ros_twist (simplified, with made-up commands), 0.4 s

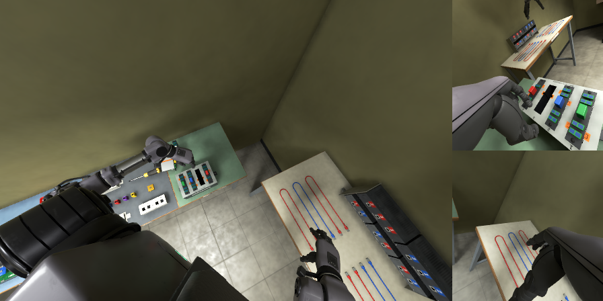R 284 -312 1120, 0 0 -100, 100 0 0, 96, tips 15 -12 123, 26 105 124, 5 106 125, -16 106 122, -40 102 103. L 273 332 1001, -7 -6 -100, -50 86 -2, 20, tips 15 -22 124, 23 -71 125, 5 -44 73, -11 -40 65, -27 -38 59. Base. Camera 206 32 1809, 30 21 -93, 57 -82 0

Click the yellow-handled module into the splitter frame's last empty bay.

right_twist: {linear: {x: 0.000, y: 0.000, z: 0.000}, angular: {x: 0.00, y: 0.00, z: 0.00}}
right_gripper: {position: 0.096}
right_thumb: {thumb_x: 0.000, thumb_y: 0.000, thumb_z: 0.000}
right_index: {index_x: 0.000, index_y: 0.000, index_z: 0.000}
right_middle: {middle_x: 0.000, middle_y: 0.000, middle_z: 0.000}
right_ring: {ring_x: 0.000, ring_y: 0.000, ring_z: 0.000}
right_little: {little_x: 0.000, little_y: 0.000, little_z: 0.000}
left_twist: {linear: {x: 0.019, y: 0.103, z: 0.005}, angular: {x: 0.01, y: -0.06, z: 1.25}}
left_gripper: {position: 0.020}
left_thumb: {thumb_x: 0.000, thumb_y: 0.000, thumb_z: 0.000}
left_index: {index_x: 0.000, index_y: 0.000, index_z: 0.000}
left_middle: {middle_x: 0.000, middle_y: 0.000, middle_z: 0.000}
left_ring: {ring_x: 0.000, ring_y: 0.000, ring_z: 0.000}
left_little: {little_x: 0.000, little_y: 0.000, little_z: 0.000}
cmd_vel: {linear: {x: 0.000, y: 0.000}, angular: {z: 0.000}}
